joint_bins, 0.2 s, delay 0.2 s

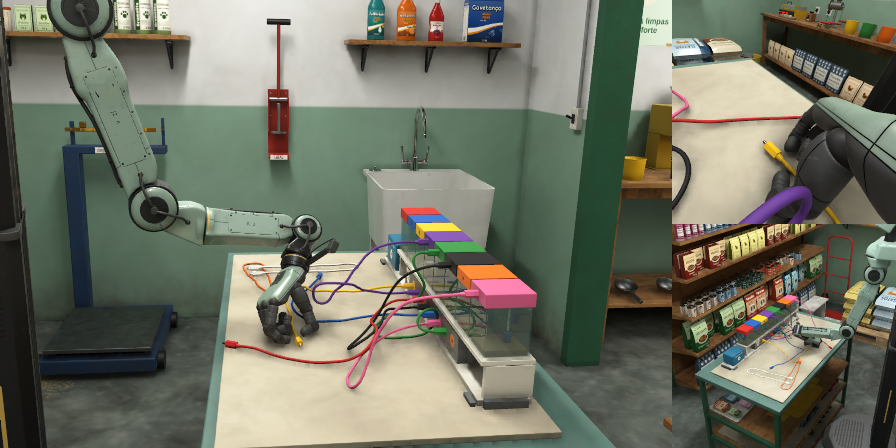R joints 5 11 72 -39 -107 160, 453 -195 10, 16 -44 -88, -94 -35 1, 19, tips 22 28 127, 23 80 131, 8 52 90, -13 48 80. Torso joints 820. Base. Camera 31 -1440 595, 37 90 -24, 93 -37 2

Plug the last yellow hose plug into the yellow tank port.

128 129 124 129 130 130 34 128 129 128 128 128 128 128 128 128 128 128 128 128 128 128 128
